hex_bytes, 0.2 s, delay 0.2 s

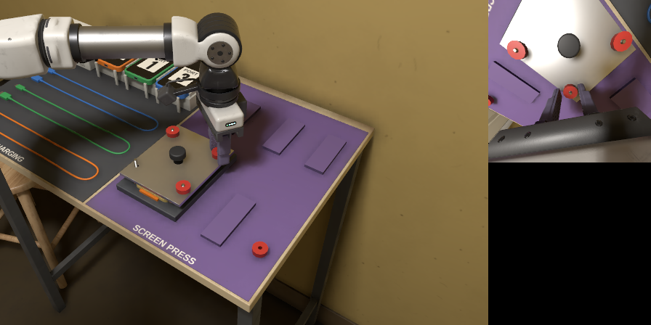R -31 569 624, 0 100 0, -37 -1 93, 33. Base. Camera 1471, 2 69 72, 100 -3 0

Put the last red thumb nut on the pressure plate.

8037B47008028054E7AAE800800800
